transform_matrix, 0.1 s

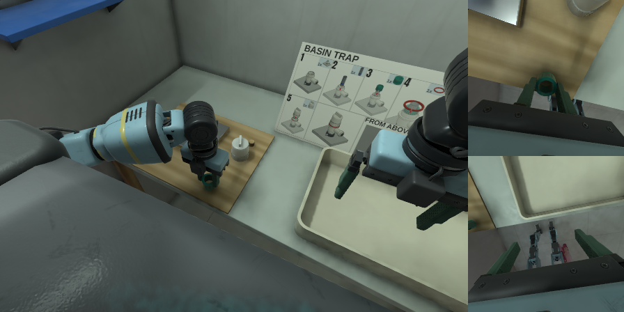R 352 -97 1105, 0 0 -100, 0 -100 0, 110. L 396 256 894, 0 0 -100, 0 -100 0, 38. Base. Head 26 50. Camera 99 33 1426, 58 28 -76, 43 -90 0
right matrix: 1.000 -0.001 0.000 0.352 -0.001 -1.000 -0.001 -0.097 0.000 0.001 -1.000 1.105; gripper: 0.110
left matrix: 1.000 -0.001 0.004 0.396 -0.001 -1.000 -0.001 0.256 0.004 0.001 -1.000 0.894; gripper: 0.038
base: 0.000 0.000 0.000
head: 0.449 0.871

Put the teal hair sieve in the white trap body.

left matrix: 1.000 -0.002 0.003 0.408 -0.002 -1.000 -0.001 0.265 0.003 0.001 -1.000 0.932; gripper: 0.000
